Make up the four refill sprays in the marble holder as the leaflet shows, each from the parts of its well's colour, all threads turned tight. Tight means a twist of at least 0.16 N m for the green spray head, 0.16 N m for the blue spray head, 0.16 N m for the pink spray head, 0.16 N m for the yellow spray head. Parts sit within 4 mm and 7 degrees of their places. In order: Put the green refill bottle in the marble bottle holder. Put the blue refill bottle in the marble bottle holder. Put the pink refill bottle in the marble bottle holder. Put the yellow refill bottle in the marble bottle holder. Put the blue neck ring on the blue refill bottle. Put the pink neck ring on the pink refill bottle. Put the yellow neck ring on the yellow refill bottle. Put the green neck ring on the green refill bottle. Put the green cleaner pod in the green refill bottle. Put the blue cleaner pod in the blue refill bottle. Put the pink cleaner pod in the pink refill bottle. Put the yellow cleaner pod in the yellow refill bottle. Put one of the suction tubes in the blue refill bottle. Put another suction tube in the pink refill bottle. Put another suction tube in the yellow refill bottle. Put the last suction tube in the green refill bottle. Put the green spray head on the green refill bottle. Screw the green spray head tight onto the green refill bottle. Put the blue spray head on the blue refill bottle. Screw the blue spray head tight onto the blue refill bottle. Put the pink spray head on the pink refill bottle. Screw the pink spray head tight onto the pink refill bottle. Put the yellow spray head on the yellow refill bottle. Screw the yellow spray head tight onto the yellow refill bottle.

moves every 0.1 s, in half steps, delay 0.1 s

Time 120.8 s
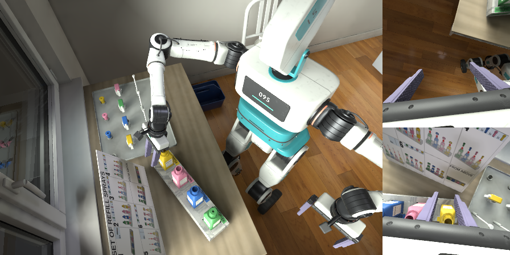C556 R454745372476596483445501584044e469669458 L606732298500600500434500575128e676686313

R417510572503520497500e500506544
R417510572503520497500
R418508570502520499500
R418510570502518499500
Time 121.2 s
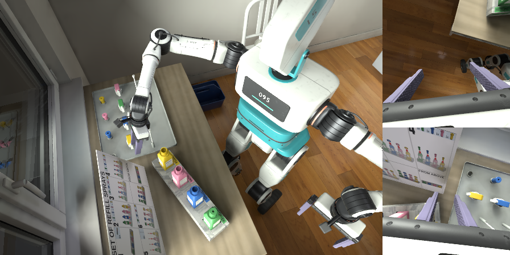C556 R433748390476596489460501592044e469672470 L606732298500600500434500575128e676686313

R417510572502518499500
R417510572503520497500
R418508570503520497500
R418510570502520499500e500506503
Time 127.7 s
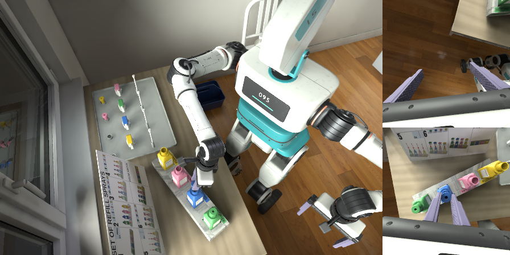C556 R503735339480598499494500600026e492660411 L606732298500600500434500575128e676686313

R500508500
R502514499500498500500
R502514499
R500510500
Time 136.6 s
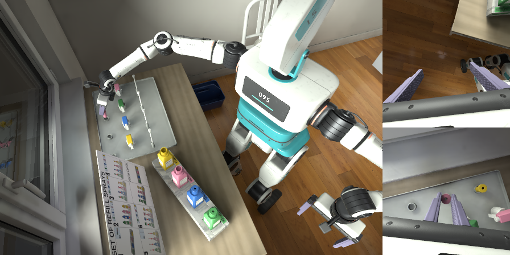C556 R380770456462593502507500600026e471686484 L606732298500600500434500575128e676686313

R556428451
R568448438
R576464432
R579472429
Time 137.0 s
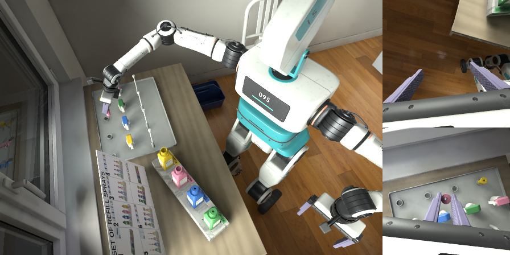C556 R393755445462592502507500600026e474678492 L606732298500600500434500575128e676686313

R581474428e499480493
R581474428e496474483
R581474428e494480477
R582476427
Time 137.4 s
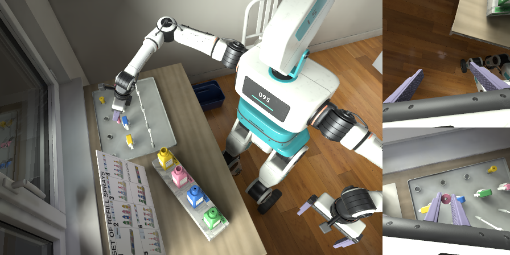C556 R413748427462592503507500600026e474672490 L606732298500600500434500575128e676686313

R581476428
R579474427
R579474427
R581474428e493470444
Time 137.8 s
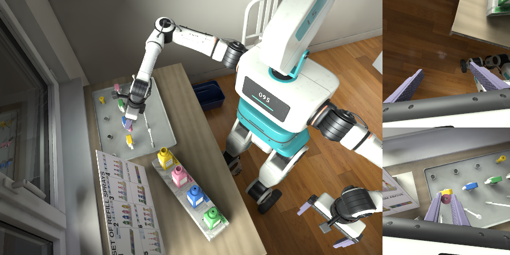C556 R428743413462592503507500600026e473670485 L606732298500600500434500575128e676686313

R579474429e496466439
R579474429
R579472429
R579472429
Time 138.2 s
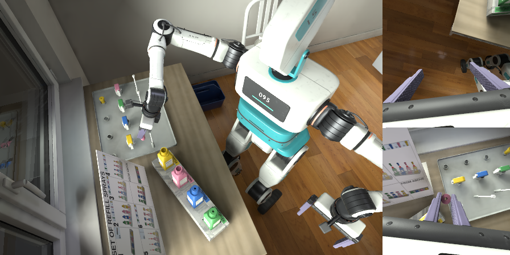C556 R448736395462592503507500600026e471662468 L606732298500600500434500575128e676686313

R581474428
R581476428
R579474429e521472415
R578472428500500500500e528470415
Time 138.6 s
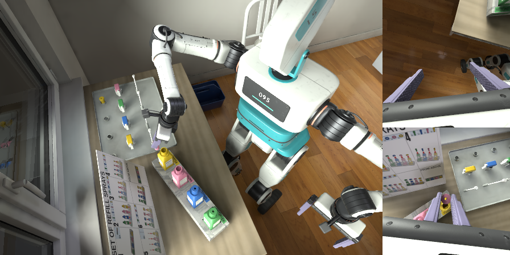C556 R465731379462593503507500600026e474656449 L606732298500600500434500575128e676686313

R578472428e532476416
R576486432
R567506440
R548526458
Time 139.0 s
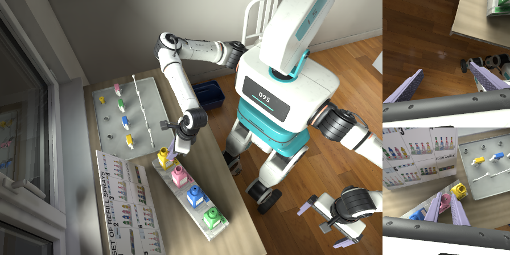C556 R480727366462592503507499600026e480653435 L606732298500600500434500575128e676686313

R522538479
R505534496
R498516501
R498504501
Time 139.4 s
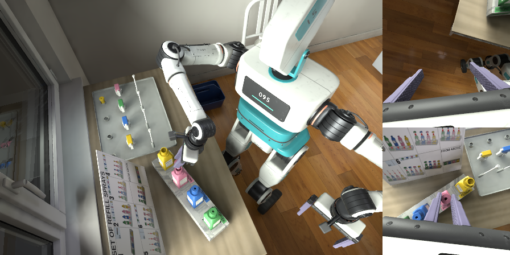C556 R485734362462592503507500600026e482656428 L606732298500600500434500575128e676686313

hold
R500500500
R500504500
R500512500
R500516500502500499500
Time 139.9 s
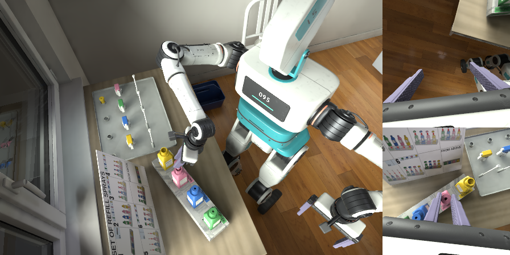C556 R485735362462593503507500600026e482656427 L606732298500600500434500575128e676686313

R500512500
R500510500
R500514500
R500514500
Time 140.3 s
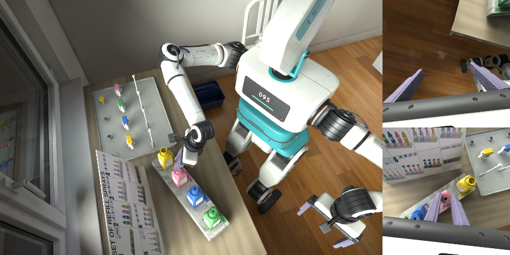C556 R485737362463593503507499600026e481658427 L606732298500600500434500575128e676686313

R500508500
hold
hold
R500518500
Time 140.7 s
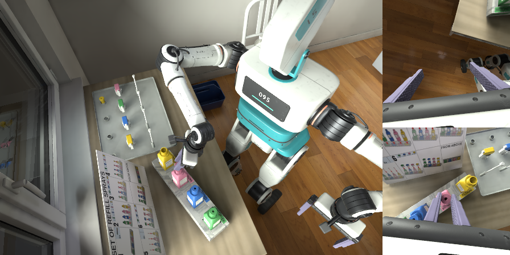C556 R485739362463593503507499600026e481659427 L606732298500600500434500575128e676686313

R500534500
R500532500
R500522500
R500512500
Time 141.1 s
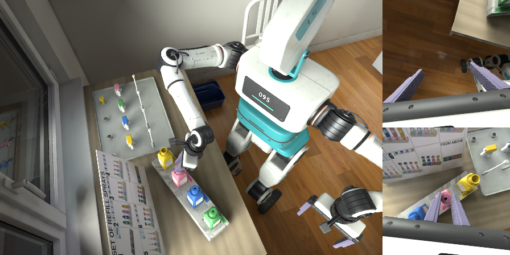C556 R484745362463593503507499600026e481662425 L606732298500600500434500575128e676686313

hold
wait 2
R500500500500500500519
hold
hold
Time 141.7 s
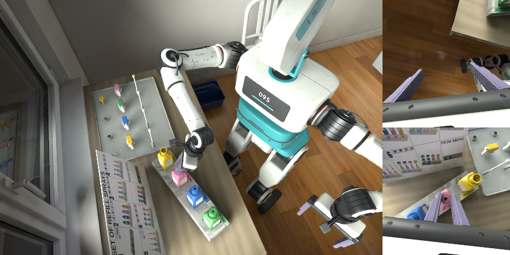C556 R484746362463593503507499600026e480662425 L606732298500600500434500575128e676686313

hold
hold
hold
R500486500
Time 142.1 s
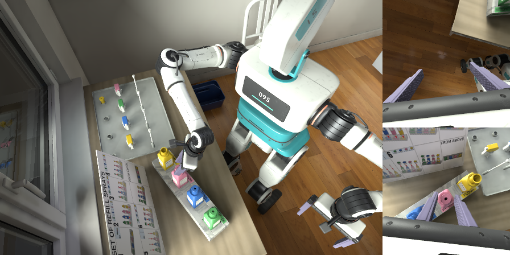C556 R484746362463593503507499600045e480662425 L606732298500600500434500575128e676686313

R500458500
R483454520501502502500
R454476551500504503500
R432498572500504503500
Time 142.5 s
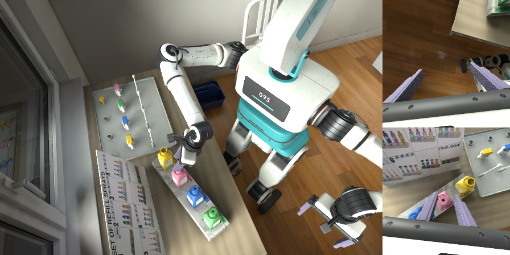C556 R482739365462592504508499600045e480659428 L606732298500600500434500575128e676686313

R426508580500504503500
R426510580501504504500e475502583
R426512580503506503500e482502582
R427512578503506503500
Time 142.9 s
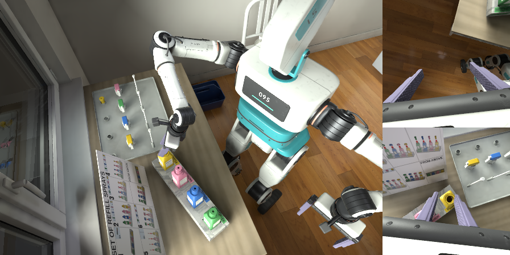C556 R466740382460591505511500599045e473659447 L606732298500600500434500575128e676686313

R426512580501506504500
R426510580
R427510578501504504500
R424512578501506504500
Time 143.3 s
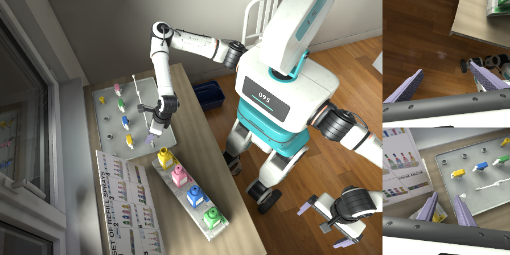C556 R449743400458591506514500599045e471662466 L606732298500600500434500575128e676686313

R424512578501506504500e507516572
R426510580503506503500
R427510578501504504500
R426512580501504504500e512542565
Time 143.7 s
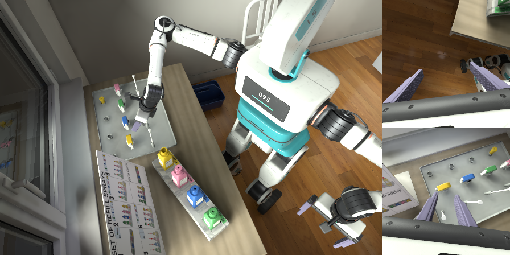C556 R433746418456590509519500598045e473667482 L606732298500600500434500575128e676686313

R426510580501506504500e514538558
R427512581501506504500e517524548
R427510578501506504500
R426510577
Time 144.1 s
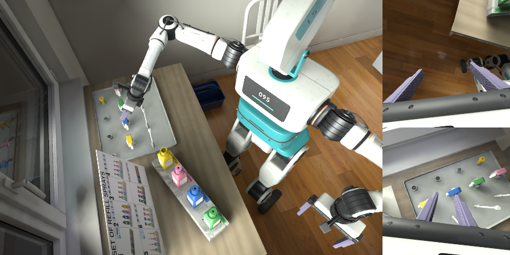C556 R415748438454588511523500597045e477675497 L606732298500600500434500575128e676686313

R424510578501504504500
R426510580501506504500
R427512578501506504500
R427512578501504504500
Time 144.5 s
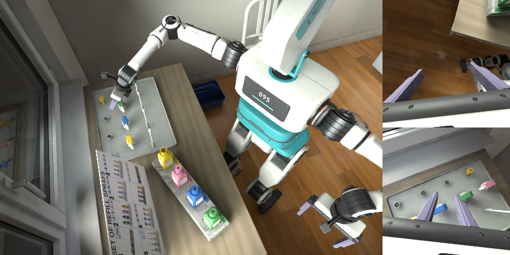C556 R400751453453587513526500597045e479678501 L606732298500600500434500575128e676686313

R426510580501504504500
R426510580501506504500
R426510577501506504500
R429516574501504504500
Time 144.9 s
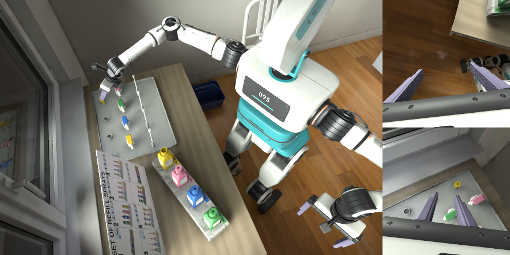C556 R382754473452586516530500595045e478680501 L606732298500600500434500575128e676686313

R432526572501504504500
R442544558501504504500
R459566539
R477570519
